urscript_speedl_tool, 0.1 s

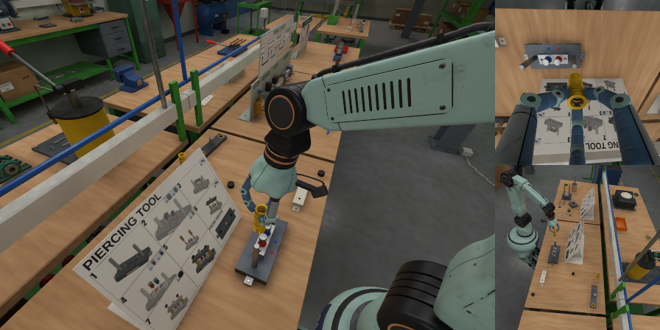R 46 414 321, -14 99 0, -79 -11 -60, 24, tips 0 -21 146, 17 9 146, -17 9 146. Base. Camera 704, 2 66 75, 100 -4 0

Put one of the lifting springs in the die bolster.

speedl(in_tool([0.015, -0.018, 0.164, 0.00, 0.00, 0.00]), a=5)
rq_move(238)
set_thumb([0.000, 0.000, 0.000])
set_index([0.000, 0.000, 0.000])
set_middle([0.000, 0.000, 0.000])
set_base([0.000, 0.000, 0.00])
